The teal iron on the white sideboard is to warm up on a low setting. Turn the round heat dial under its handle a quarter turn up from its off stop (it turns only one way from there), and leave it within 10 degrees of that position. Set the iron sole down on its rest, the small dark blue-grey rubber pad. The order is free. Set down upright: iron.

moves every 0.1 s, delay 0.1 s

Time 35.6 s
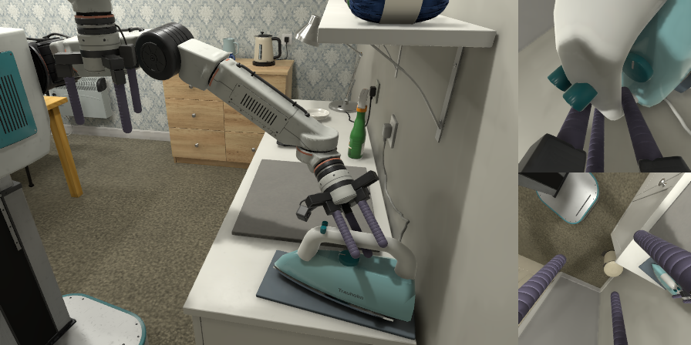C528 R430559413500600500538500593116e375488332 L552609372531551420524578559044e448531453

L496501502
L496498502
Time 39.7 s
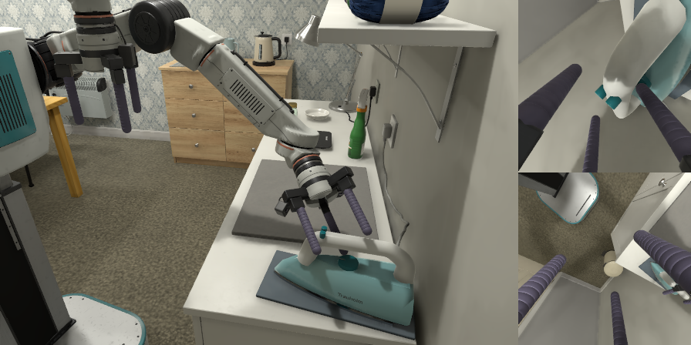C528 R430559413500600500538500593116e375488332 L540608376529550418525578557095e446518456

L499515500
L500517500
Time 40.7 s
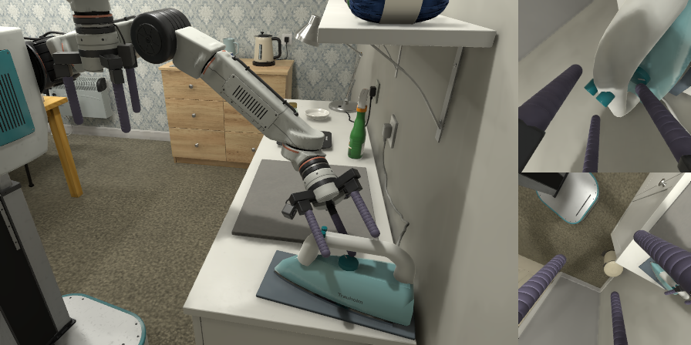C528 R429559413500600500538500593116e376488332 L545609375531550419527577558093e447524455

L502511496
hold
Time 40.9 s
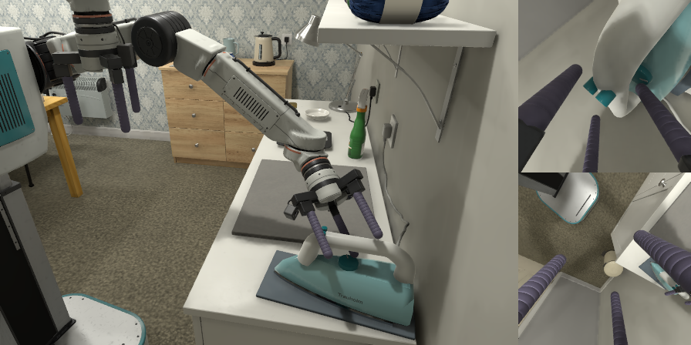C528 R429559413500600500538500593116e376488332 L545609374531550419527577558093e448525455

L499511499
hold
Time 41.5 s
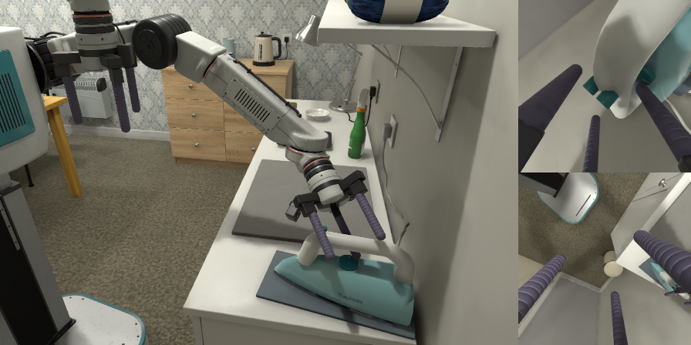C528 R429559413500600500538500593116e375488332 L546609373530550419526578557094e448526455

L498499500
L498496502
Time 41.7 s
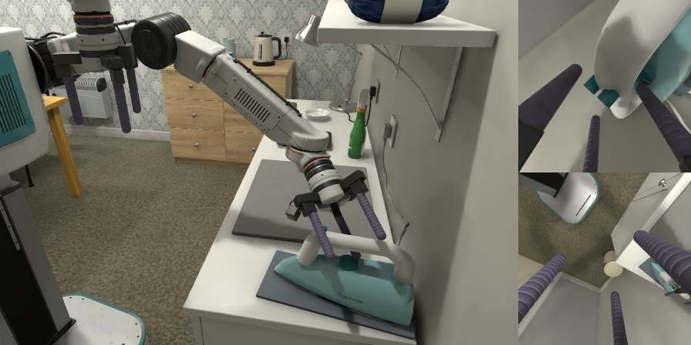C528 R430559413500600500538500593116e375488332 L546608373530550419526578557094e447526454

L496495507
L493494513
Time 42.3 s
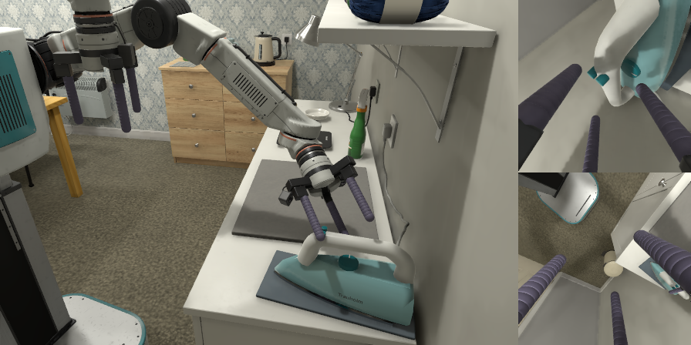C528 R430559413500600500538500593116e375488332 L542604384530550419525578557095e446516459

L489473526e492475511
L491476521e494480510
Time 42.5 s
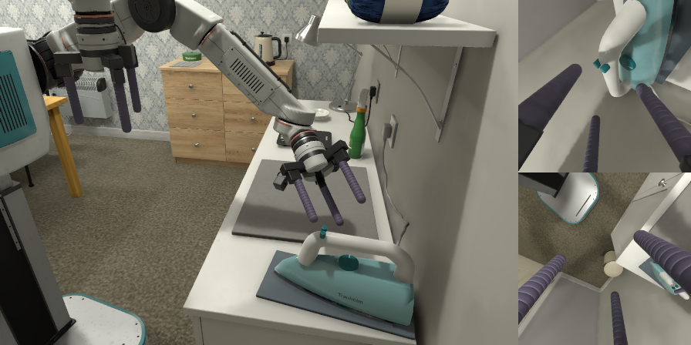C528 R430559413500600500538500593116e375488332 L540598391530549418525578557095e445508463

L494483514e496488507
L496489509
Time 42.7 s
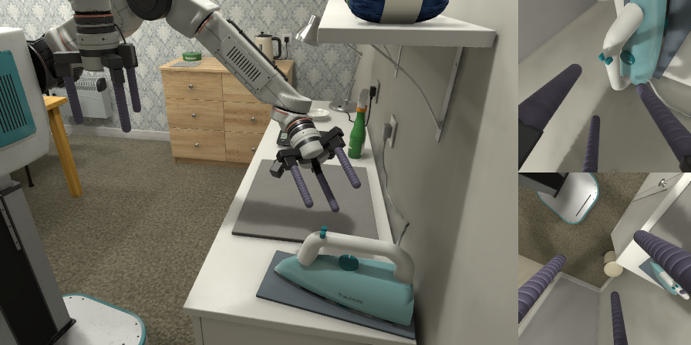C528 R430559413500600500538500593116e375488332 L538593395530549418525578557095e443502466

L497495504
hold
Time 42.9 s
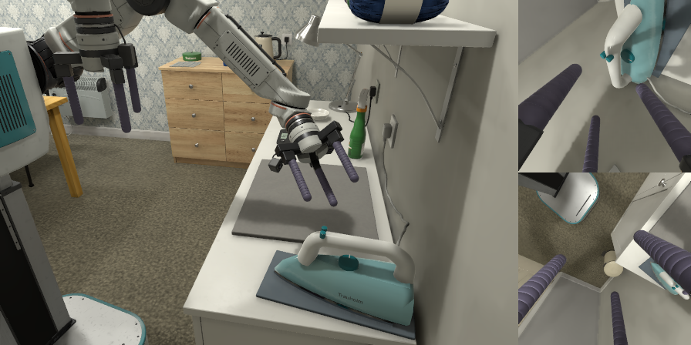C528 R430559413500600500538500593116e375488332 L538592397530550418525578557095e442500467

hold
hold
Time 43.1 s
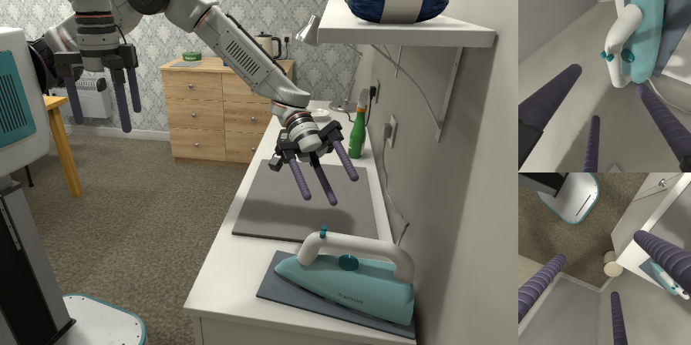C528 R430559413500600500538500593116e375488332 L538592396530550418525578557095e442500467

hold
hold
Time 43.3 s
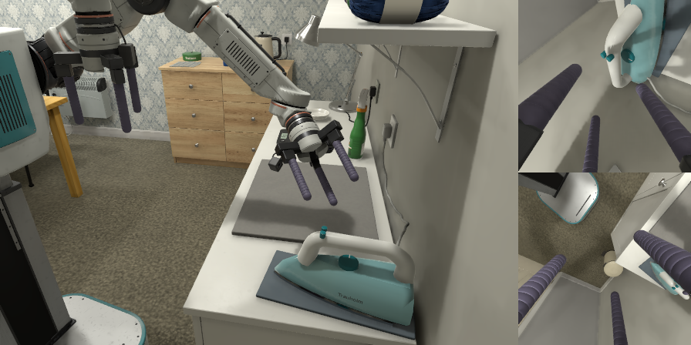C528 R430559413500600500538500593116e375488332 L537592396530550418525578557095e442500467

hold
L499499500
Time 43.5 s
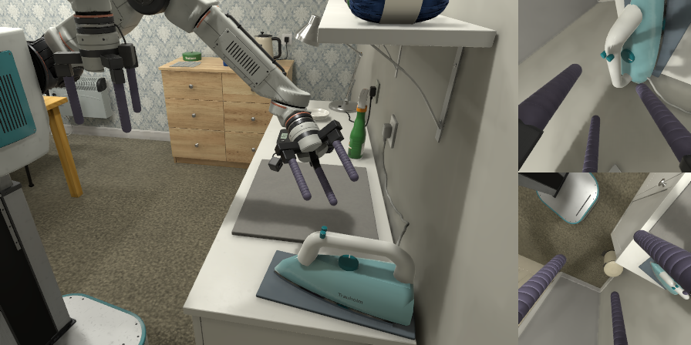C528 R430559413500600500538500593116e375488332 L537592396530550418525578557095e442500467

hold
hold
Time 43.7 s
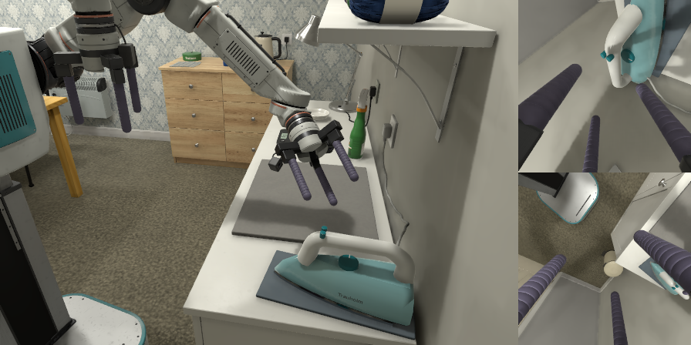C528 R430559413500600500538500593116e375488332 L537592396530550418525578557095e442500467

done
